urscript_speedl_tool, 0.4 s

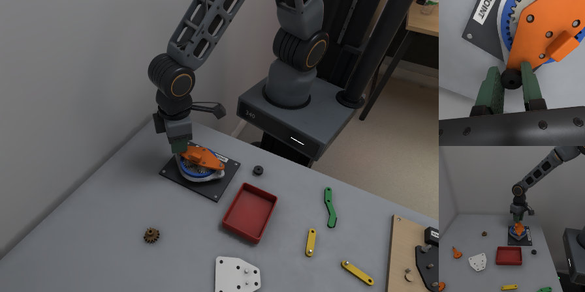R -78 487 453, 0 100 0, 32 0 -95, 25. Base. Camera 566, 4 74 67, 100 -5 0

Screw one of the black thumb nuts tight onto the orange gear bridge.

speedl(in_tool([0.000, 0.000, 0.000, 0.00, 0.00, 2.07]), a=5)
rq_move(210)
set_base([0.000, 0.000, 0.000])
